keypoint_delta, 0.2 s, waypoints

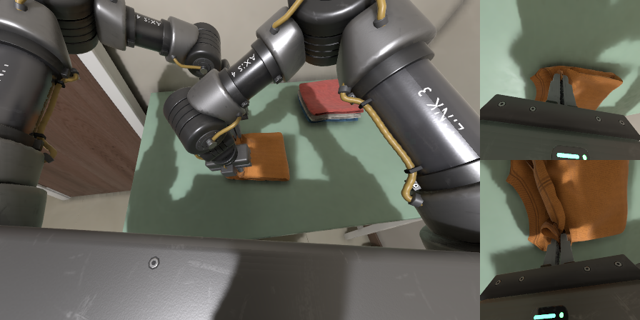R -5 490 262, 25 95 17, 97 -26 0, 5. L -10 490 400, 24 96 -12, 97 -25 -1, 3. Base. Camera 529, 0 86 51, 100 0 0

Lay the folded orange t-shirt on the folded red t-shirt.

R490502500518496498507497499 L490501499510497502519497502 B500500500
